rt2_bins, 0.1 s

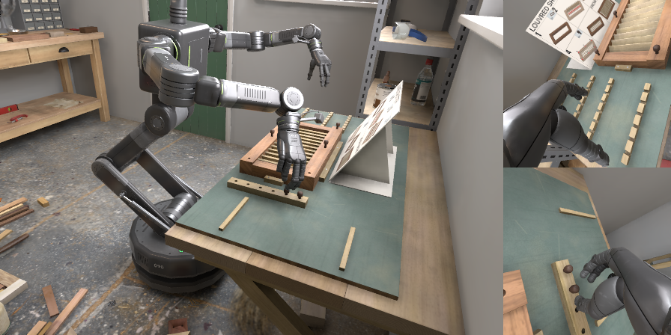R 554 -441 856, -16 -9 -98, 51 -86 0, 30, tips 15 24 124, 24 69 125, 6 70 125, -10 40 66, -21 39 60. L 547 339 964, 0 0 -100, -66 75 0, 96, tips 15 12 123, 24 -106 124, 6 -106 125, -10 -40 66, -22 -39 60. Base. Camera 642 -1271 1333, -20 86 -47, 97 26 5

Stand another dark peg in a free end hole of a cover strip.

0 128 128 123 128 128 128 188 129 132 128 128 125 128 128 125 128 128 128 128 128 128 128 128 128 128 128 128 128 0 128 128 128 128 128 128 128 128 128 128 128 128 128 128 128 128 128 128
